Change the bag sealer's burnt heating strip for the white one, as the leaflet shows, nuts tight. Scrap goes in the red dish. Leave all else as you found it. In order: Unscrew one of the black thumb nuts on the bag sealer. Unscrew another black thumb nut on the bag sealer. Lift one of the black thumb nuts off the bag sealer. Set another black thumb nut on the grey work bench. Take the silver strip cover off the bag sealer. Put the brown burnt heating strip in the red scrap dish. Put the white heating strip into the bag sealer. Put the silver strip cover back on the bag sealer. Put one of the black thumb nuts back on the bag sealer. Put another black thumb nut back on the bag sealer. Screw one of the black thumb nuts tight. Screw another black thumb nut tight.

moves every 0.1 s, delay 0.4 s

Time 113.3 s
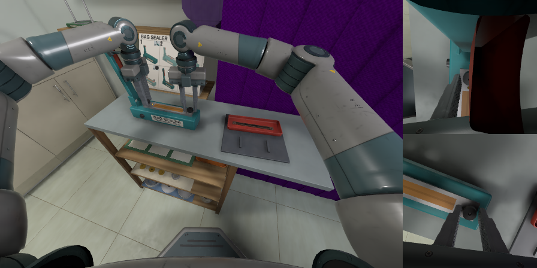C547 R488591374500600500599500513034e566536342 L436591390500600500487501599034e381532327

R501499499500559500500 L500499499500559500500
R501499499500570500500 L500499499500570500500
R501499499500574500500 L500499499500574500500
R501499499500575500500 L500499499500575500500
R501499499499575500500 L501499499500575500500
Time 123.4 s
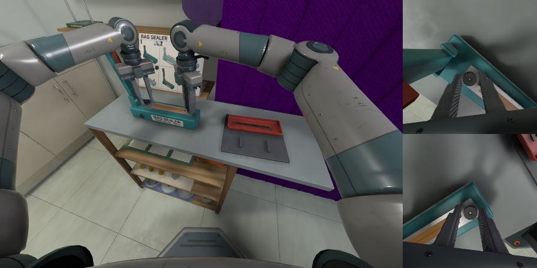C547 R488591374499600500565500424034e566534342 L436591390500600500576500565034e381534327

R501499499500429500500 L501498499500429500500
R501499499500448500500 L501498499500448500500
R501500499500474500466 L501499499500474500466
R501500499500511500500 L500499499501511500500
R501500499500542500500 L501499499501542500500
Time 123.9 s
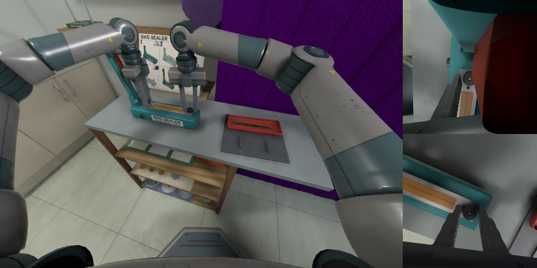C547 R488591374500600500599500517034e566536342 L436591390500600499483501599034e381532327

R501500499500562500500 L501499499500562500500
R501500499500571500500 L501499499500571500500
R501500499500574500500 L501499499500574500500
R501500499500576500500 L501499499500576500500e502505502
R501499499500576500500 L500499499500576500500
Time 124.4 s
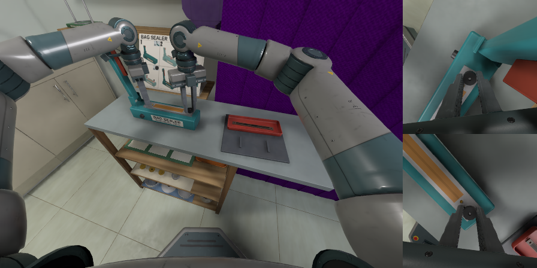C547 R488591374500600500597500523026e566536342 L436591390500600499477501597026e381533327

R500499499500573500500 L501499499500573500500
R500499499500554500500 L501499499500554500500
L501499499500532500500
hold
hold
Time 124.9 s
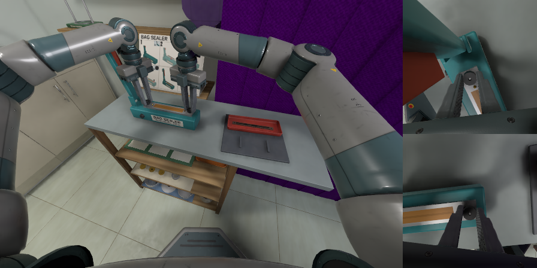C547 R488591374500600500571500430025e566534342 L436591390500600499570500572025e380535327

hold
hold
hold
L501499499500478500510
L501499499500454500509e502497501
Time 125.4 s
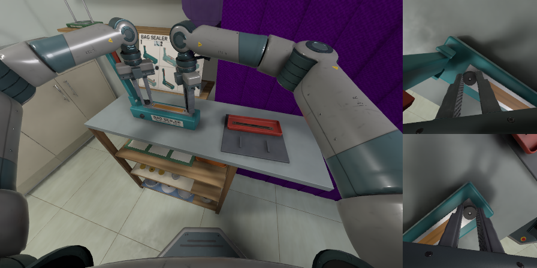C547 R488591374500600500542500409026e566533342 L436591390500600499591500542025e381535327

L501499499500435500500
L501499499500428500500
L500499499500426501500
L500499499500425501500e502495500
L501499499500425501500
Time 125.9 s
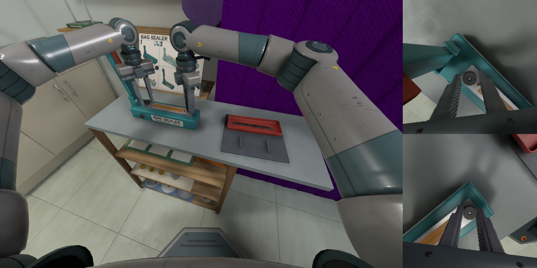C547 R488591374500600500542500409026e566533342 L436591390500600499569500572034e380534327

L501499499501429500500
L501498499501448500500
L501498499501474500466
L501499499500511500500
L501499499500542500500
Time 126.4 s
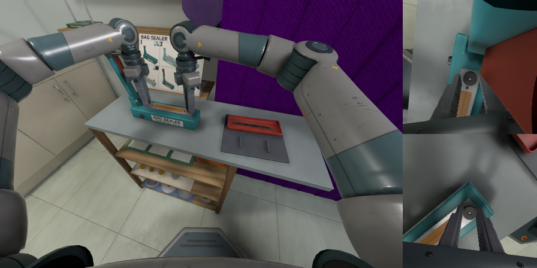C547 R488591374500600500542500409026e566533342 L436591390500600499474501597034e381532327

L501499499500562500500e502505502
L501499499500571500500
L501499499500575500500
L501499499500576500500
L501499499500577500500e503504503
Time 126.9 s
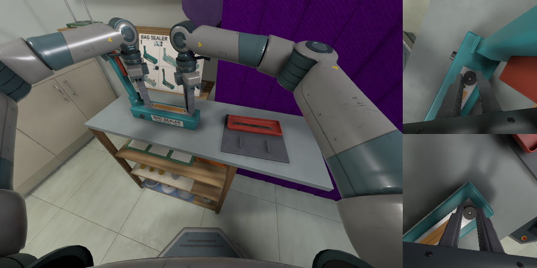C547 R488591374500600500541500409026e566533342 L436591390500600500485500599026e380533327

L501499499500573500500
L501499499500553500500
L501499499500532500500
hold
hold
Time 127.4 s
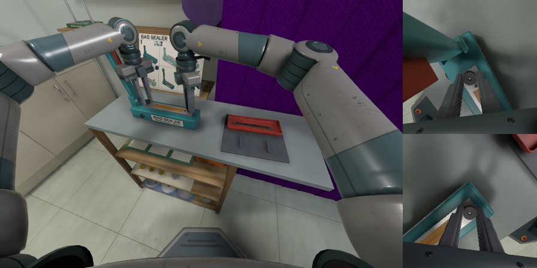C547 R488591374500600500541500409026e566533342 L436591390500600500577500564026e380534327

hold
hold
hold
R501499500500501501518 L501499500500500500519
hold
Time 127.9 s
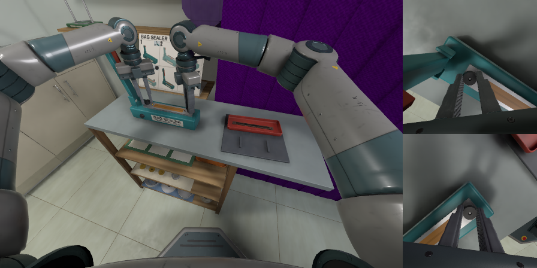C547 R488591374500600500541500409026e566533342 L436591390500600500591500541025e380535327

R501499499
hold
R501493498 L501492498
R501482498 L501482498
R505473495503500501505 L499473493503500501504
R512469490508500503500 L496469484508500501500
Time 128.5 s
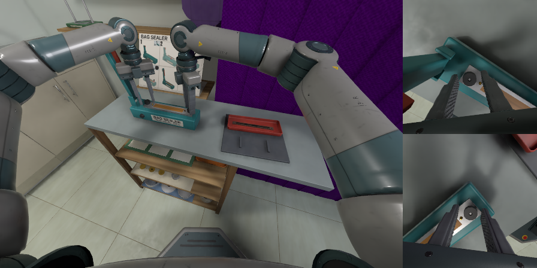C547 R488591374499600499541500409044e566533342 L436591390500600499591500541044e381535327

R520471485514500505506 L491470472514500502508
R527475479518500508500 L488473461519500503500
R531478476521500509507 L486476453522500503507
R533479474522500510500 L485478450523500503500
R533480474522499510506 L485478449523500503506e456496452
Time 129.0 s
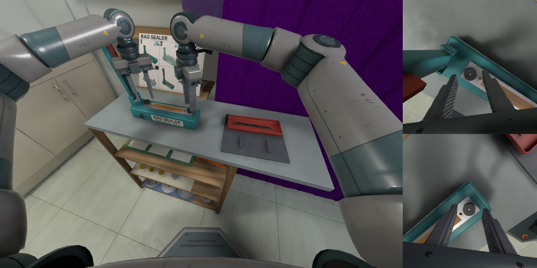C547 R490583372498600504540505409055e572527340 L435583388500600504591499541054e376531323

R532481474521499509500 L485479450523500503500
R528483477518500508500 L486481456520500502500
R523486481514500506500 L489485464516501502500
R515490487509500504500 L493489476511500501500
R509495493
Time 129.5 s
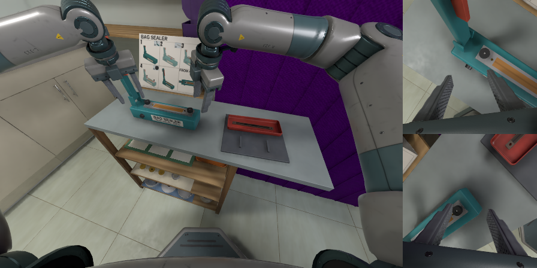C547 R501575364486593534538537415068e597523333 L429574370495593535591490539067e358528305

R504498497502500501503 L499497494502500501503
hold
hold
L501499498500500500500
hold
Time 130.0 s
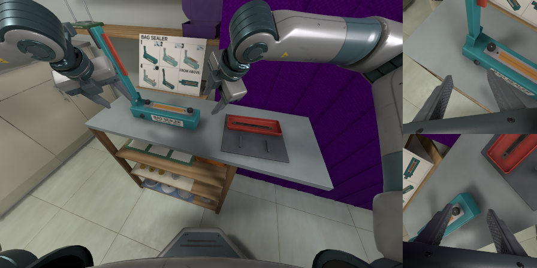C547 R508570358480585549535553423070e606523329 L425569359494585552592484537069e351529297

hold
hold
hold
hold
hold
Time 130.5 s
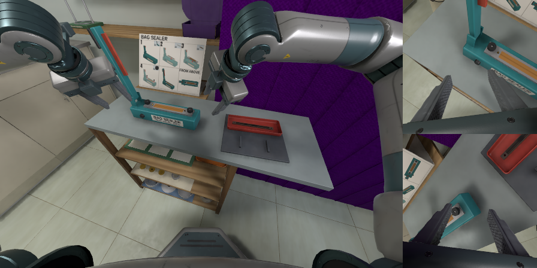C547 R509570358479585549535553423071e606523329 L425569359494585552592484537070e351529296

hold
hold
hold
hold
hold
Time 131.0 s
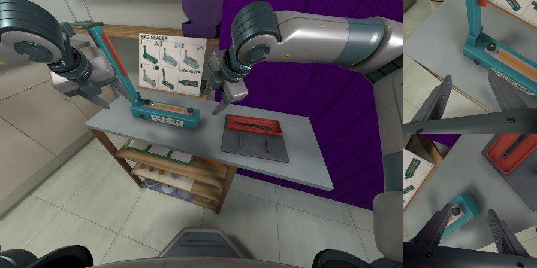C547 R509570358479585549535553423071e606523329 L425569359494585552592484537070e351529296

done
